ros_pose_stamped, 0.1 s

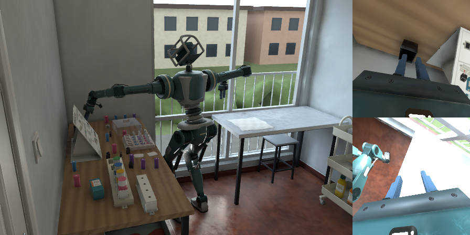R 172 -517 173, 0 0 -100, 35 -94 0, 50. L 437 692 108, 14 37 -92, -98 20 -7, 24. Base. Camera -1729 1347 853, 77 -55 -32, -57 -82 1
right_pose: {position: {x: 0.1719, y: -0.5168, z: 0.1733}, orientation: {x: 0.985, y: 0.175, z: 0.001, w: 0.001}}
right_gripper: {position: 0.0497}
left_pose: {position: {x: 0.4368, y: 0.6921, z: 0.1077}, orientation: {x: -0.626, y: 0.754, z: 0.099, w: 0.173}}
left_gripper: {position: 0.0242}
base: {forward: 0.0000, left: 0.0000, turn_left: 0.000}

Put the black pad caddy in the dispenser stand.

right_pose: {position: {x: 0.1720, y: -0.5168, z: 0.1736}, orientation: {x: 0.985, y: 0.175, z: 0.001, w: 0.001}}
left_pose: {position: {x: 0.4374, y: 0.7200, z: 0.1006}, orientation: {x: -0.582, y: 0.784, z: 0.123, w: 0.175}}
